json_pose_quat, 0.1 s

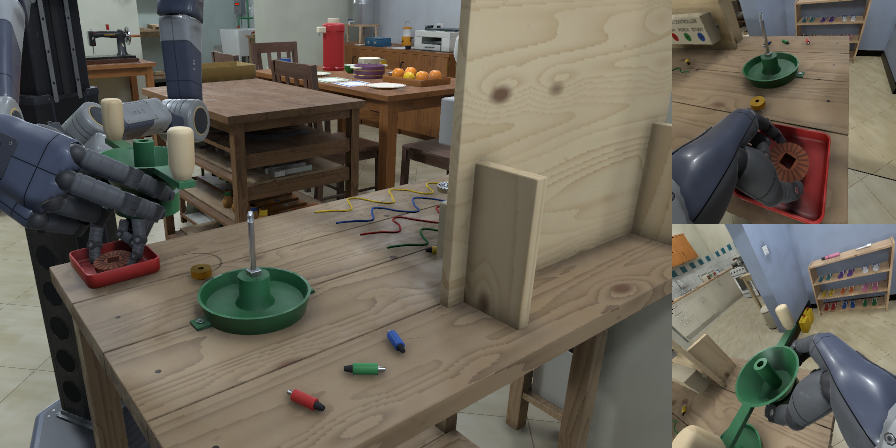R 570 -477 1049, 31 79 -53, 93 -37 0, 49, tips 14 13 125, 23 78 126, 5 77 125, -10 43 56, -22 41 51. L 286 -259 840, 6 -48 -87, -99 -12 0, 35, tips 14 -12 124, 15 -79 125, 6 -45 63, -10 -43 55, -22 -42 51. Base. Camera 947 -855 1209, -40 84 -36, 90 43 0
{"right": {"position": [0.570, -0.477, 1.049], "rotation": [0.272, -0.725, -0.491, -0.398], "gripper": 0.049, "thumb": [0.014, 0.013, 0.125], "index": [0.023, 0.078, 0.126], "middle": [0.005, 0.077, 0.125], "ring": [-0.010, 0.043, 0.056], "little": [-0.022, 0.041, 0.051]}, "left": {"position": [0.286, -0.259, 0.840], "rotation": [0.166, 0.724, -0.642, 0.189], "gripper": 0.035, "thumb": [0.014, -0.012, 0.124], "index": [0.015, -0.079, 0.125], "middle": [0.006, -0.045, 0.063], "ring": [-0.010, -0.043, 0.055], "little": [-0.022, -0.042, 0.051]}, "base": [0.000, 0.000, 0.000]}

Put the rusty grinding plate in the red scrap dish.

{"right": {"position": [0.569, -0.478, 1.051], "rotation": [0.273, -0.725, -0.491, -0.399], "gripper": 0.035, "thumb": [0.020, 0.043, 0.118], "index": [0.022, 0.062, 0.123], "middle": [0.005, 0.062, 0.121], "little": [-0.021, 0.041, 0.052]}, "left": {"position": [0.285, -0.259, 0.838], "gripper": 0.020, "thumb": [0.016, -0.027, 0.123], "index": [0.016, -0.063, 0.122], "ring": [-0.011, -0.044, 0.055]}}
